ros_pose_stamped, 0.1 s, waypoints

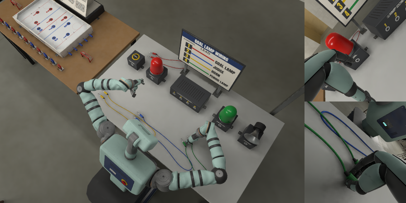R 466 -212 11, 1 4 -100, -89 45 1, 10, tips 13 29 103, 17 51 104, 3 53 104. L 492 271 178, 0 0 -100, -100 0 0, 81, tips 13 10 103, 18 -89 104, 3 -90 105. Base. Camera 33 -278 1526, 30 28 -91, 64 -77 -3
right_pose: {position: {x: 0.4656, y: -0.2123, z: 0.0112}, orientation: {x: -0.522, y: 0.853, z: 0.013, w: 0.017}}
right_gripper: {position: 0.0103}
right_thumb: {thumb_x: 0.0126, thumb_y: 0.0292, thumb_z: 0.1030}
right_index: {index_x: 0.0173, index_y: 0.0513, index_z: 0.1041}
right_middle: {middle_x: 0.0034, middle_y: 0.0529, middle_z: 0.1041}
left_pose: {position: {x: 0.4915, y: 0.2710, z: 0.1783}, orientation: {x: 0.708, y: -0.707, z: 0.000, w: 0.001}}
left_gripper: {position: 0.0806}
left_thumb: {thumb_x: 0.0127, thumb_y: 0.0103, thumb_z: 0.1033}
left_index: {index_x: 0.0178, index_y: -0.0890, index_z: 0.1043}
left_middle: {middle_x: 0.0035, middle_y: -0.0895, middle_z: 0.1052}
base: {forward: 0.0000, left: 0.0000, turn_left: 0.000}

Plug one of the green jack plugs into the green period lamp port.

right_pose: {position: {x: 0.4653, y: -0.2118, z: 0.0089}, orientation: {x: -0.519, y: 0.854, z: 0.016, w: 0.017}}
right_gripper: {position: 0.0000}
right_thumb: {thumb_x: 0.0135, thumb_y: 0.0378, thumb_z: 0.1007}
right_index: {index_x: 0.0171, index_y: 0.0453, index_z: 0.1021}
right_middle: {middle_x: 0.0033, middle_y: 0.0496, middle_z: 0.1034}
left_pose: {position: {x: 0.4911, y: 0.2714, z: 0.1785}, orientation: {x: 0.708, y: -0.707, z: 0.000, w: 0.001}}
base: {forward: 0.0005, left: 0.0009, turn_left: -0.001}
